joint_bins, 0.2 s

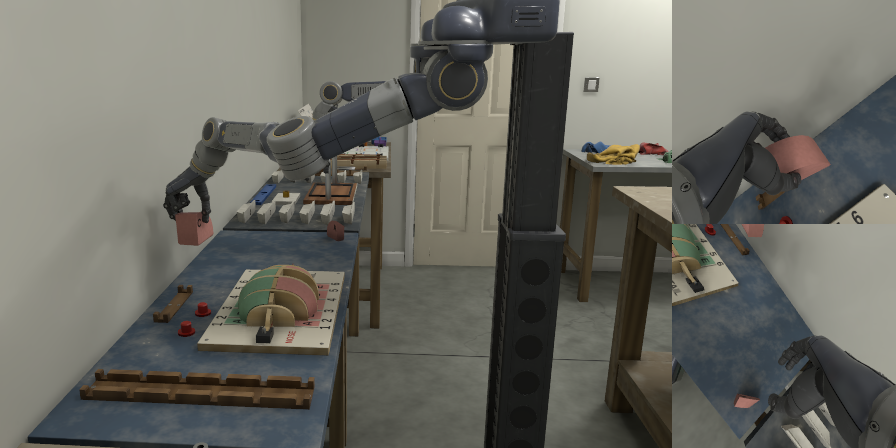R joints 90 77 -92 89 86 -67 -23, 413 -456 200, -24 -8 -97, 91 33 -26, 47, tips 15 16 124, 24 77 125, 6 77 125, -10 40 66, -21 40 59. L joints 2 68 -74 50 45 -54 44, 663 -45 172, -3 -14 -99, -99 16 1, 48, tips 16 -12 125, 24 -75 125, 7 -75 126, -10 -42 56, -22 -41 51. Torso joints 740. Base. Camera 196 1327 553, 8 -96 -27, -100 -9 -1

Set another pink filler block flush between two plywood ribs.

129 128 128 127 129 128 126 124 128 128 128 128 128 128 128 128 128 128 128 128 128 128 128 127 128 128 128 127 128 129 89 128 128 128 128 128 128 128 129 128 128 127 128 128 127 128 128 137 168 128
